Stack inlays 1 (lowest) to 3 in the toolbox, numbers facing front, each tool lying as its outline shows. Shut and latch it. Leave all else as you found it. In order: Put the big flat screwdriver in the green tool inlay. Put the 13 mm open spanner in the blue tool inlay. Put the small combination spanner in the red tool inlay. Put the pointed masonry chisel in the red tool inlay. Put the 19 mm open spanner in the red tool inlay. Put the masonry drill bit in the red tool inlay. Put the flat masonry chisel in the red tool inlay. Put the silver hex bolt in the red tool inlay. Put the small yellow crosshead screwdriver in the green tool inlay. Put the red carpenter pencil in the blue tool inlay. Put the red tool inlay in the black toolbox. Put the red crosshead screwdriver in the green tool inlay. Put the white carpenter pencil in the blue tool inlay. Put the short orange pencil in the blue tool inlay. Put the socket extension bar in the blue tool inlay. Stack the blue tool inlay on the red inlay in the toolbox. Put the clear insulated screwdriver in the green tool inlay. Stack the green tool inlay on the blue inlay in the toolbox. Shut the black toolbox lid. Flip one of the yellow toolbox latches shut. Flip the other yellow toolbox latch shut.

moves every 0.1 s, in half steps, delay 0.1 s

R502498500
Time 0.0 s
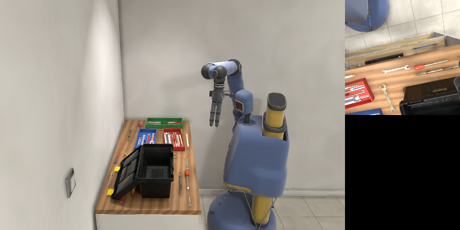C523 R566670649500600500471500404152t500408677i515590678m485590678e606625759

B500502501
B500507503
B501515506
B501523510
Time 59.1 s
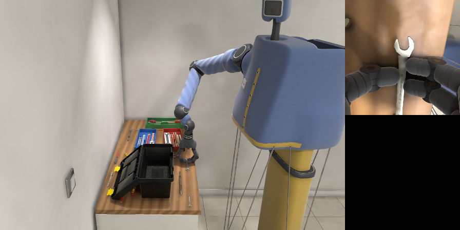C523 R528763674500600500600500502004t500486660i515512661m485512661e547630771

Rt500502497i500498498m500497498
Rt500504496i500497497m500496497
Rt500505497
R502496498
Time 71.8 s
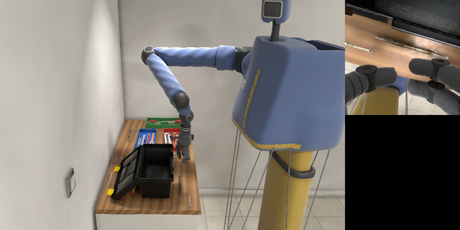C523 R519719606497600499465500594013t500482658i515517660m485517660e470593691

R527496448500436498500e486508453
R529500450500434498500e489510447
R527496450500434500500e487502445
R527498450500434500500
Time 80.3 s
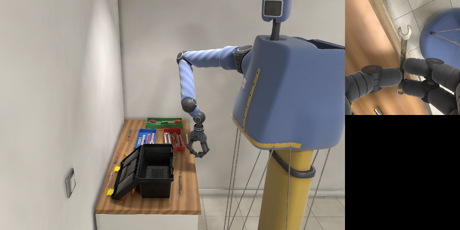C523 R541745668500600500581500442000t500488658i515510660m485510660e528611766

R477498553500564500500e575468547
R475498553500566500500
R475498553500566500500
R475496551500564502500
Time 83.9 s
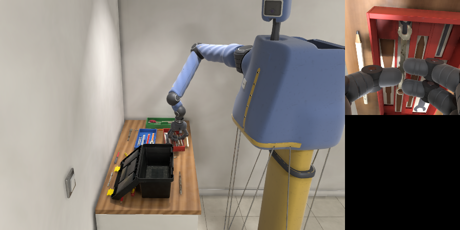C523 R513750726497595532400500491000t500488659i515510660m485510660e548602778

R503524494
R504518490
R502508490
hold
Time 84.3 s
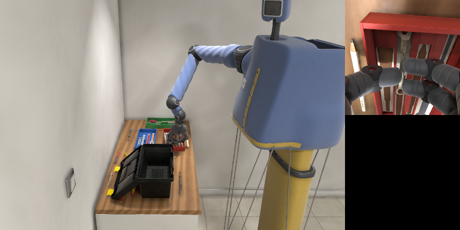C523 R513755725497594533400500491000t500488659i515510660m485510660e544605776

hold
hold
Rm500497499
R502498498t500502499i500497498m500498499
Rt500501500i500499500m500499500
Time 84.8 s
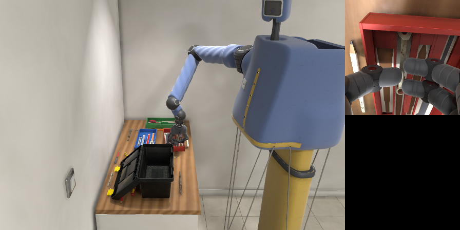C523 R513755725497594533400500491000t500488659i515510660m485510660e544605776

Rt500499500i500501500m500501500
Rt500498500i500502500m500503500
Rt500496500i500504500m500504500
Rt500494500i500507500m500506500
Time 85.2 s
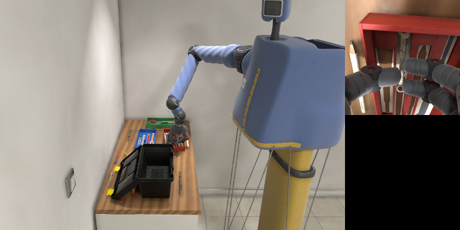C523 R513755725497594533400500491002t500486659i515511660m485512660e544605776

Rt500496500i500505500
hold
hold
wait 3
R503478496498500500500
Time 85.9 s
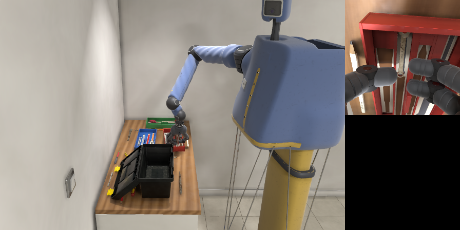C523 R513755725497594533400500491012t500482659i515517660m485517660e544605776

R503460494496500499500t500497500i500503500m500503500
R504462489486500498500t500488502i500512500m500511500
R503472482478500498500t500487500i500513500m500513500
R502476476472500497500
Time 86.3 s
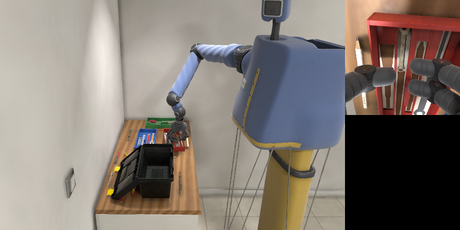C523 R513748723498597526400500491025t500475660i515523660m485523660e554600781

R502478474468500497500
R502480474466500498500t500498500
R502480474466500498500t500499500
R502482476468500497500
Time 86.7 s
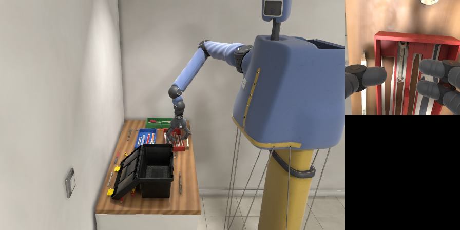C523 R513744717500600503400500491039t500468659i515530660m485530660e568595786

R502484478472500497500
R501486484478502500500
R502490488484502499500
R503494494
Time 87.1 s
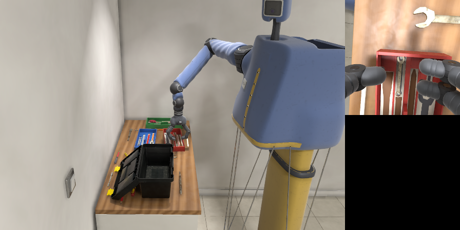C523 R513741713501599485400500491040t500468659i515530660m485530660e575593787

R501496496496500501500
hold
hold
R504476499
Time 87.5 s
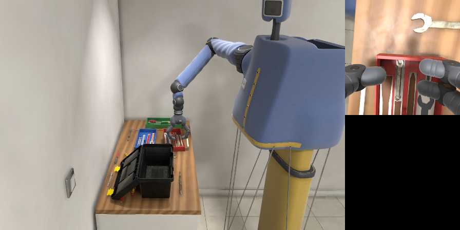C523 R513741712501598482400500491040t500468659i515530660m485530660e576593788

R505452497
R502428486502494498500
R503414472502488498500
R501422445505476497500
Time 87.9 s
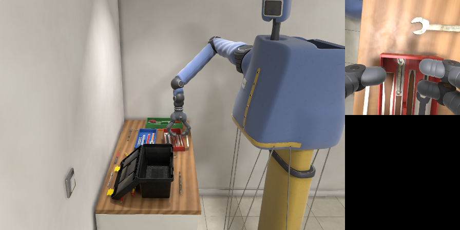C523 R514729710502599483401500488040t500468659i515530660m485530660e581590789

R504442419509464495500
R502466403511458496500e385514474
R505486399511456496500e365512461
R505494399511454496500e356518449
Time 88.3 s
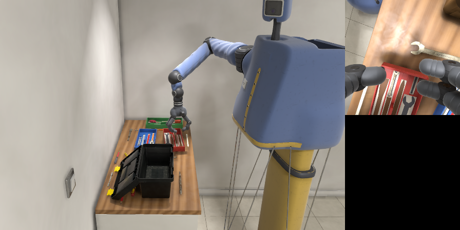C523 R514719693507599490407503463040t500468659i515530660m485530660e558593783

R509498402511456498500e364526442
R510498406508460499500
R507496410508462499500
R507496412508462499500
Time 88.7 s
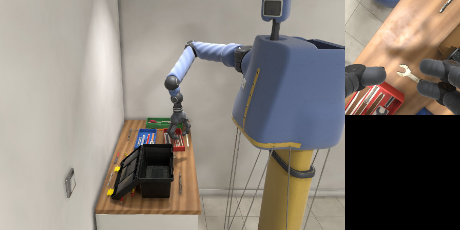C523 R515719675510599499422507438040t500468659i515530660m485530660e535597772

R508498414508462501500
R510498417508462501500e390518404
R509498420508464503500e396512395
R507498424508466503500
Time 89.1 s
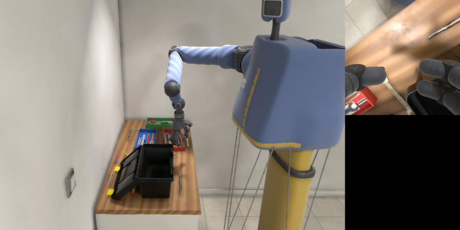C523 R516719654508599509447512416040t500468659i515530660m485530660e501603744

R508498426508468503500e414508394
R508498426508468503500e416496386
R508500426505468505500e423486377
R508502428505466505500e432484375
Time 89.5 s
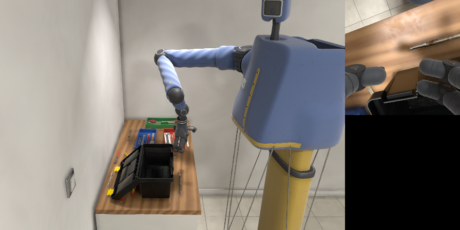C523 R517719640503599515466515407040t500468659i515530660m485530660e485603724

R508516426505466505500e441496372
R509536424505466505500e451516370
R506558438505474505500e463520384
R506580465502486502500e479506411
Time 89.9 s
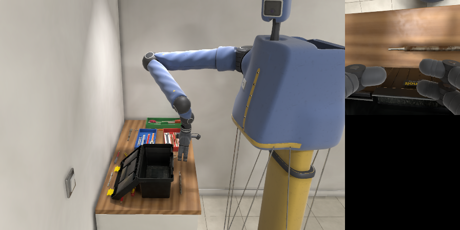C523 R518725622494598519493519402040t500468659i515530660m485530660e469604685

R502590488500494502500e490512454
R495588503e505538497
R490574512498500500500e513542531
R483544517
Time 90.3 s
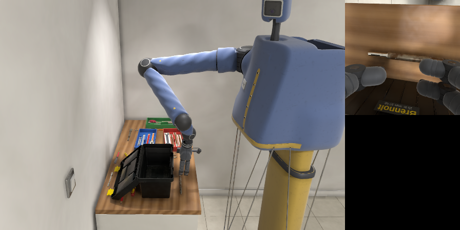C523 R518743620492598520498520402040t500468659i515530660m485530660e468608677

R487520514
R495506505
hold
hold
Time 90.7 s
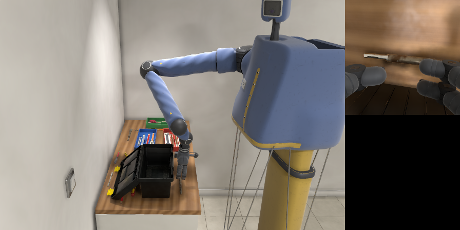C523 R515750623492598519498519402040t500468659i515530660m485530660e469612682

hold
R502516498500496500500
R500534498500492500500
R500534498
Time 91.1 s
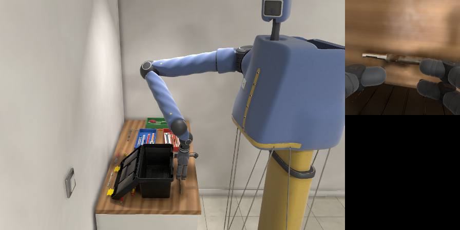C523 R515753623492598519500519402040t500468659i515530660m485530660e470615683

R500528498500498502500
R502524498500498502500
R502520498
R502510498
